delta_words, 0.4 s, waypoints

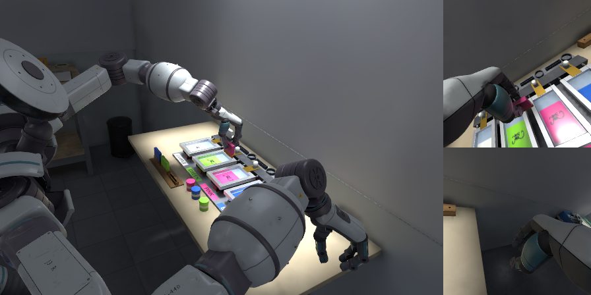R 298 581 546, 0 100 0, 97 0 -23, 26, tips 21 35 153, 34 81 154, 9 81 154. L 55 587 1154, -1 100 0, -87 -1 -49, 9, tips 21 -44 153, 29 -72 154, 6 -73 154. Base. Camera 1616, 2 46 89, 100 -4 0

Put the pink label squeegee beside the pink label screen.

R right 0 tipaway 0 open 1t500500500i500500500m500500500 L right 120 down 4 away 23 tipright 1 close 9t501485495i500511496m500505498 B500500500
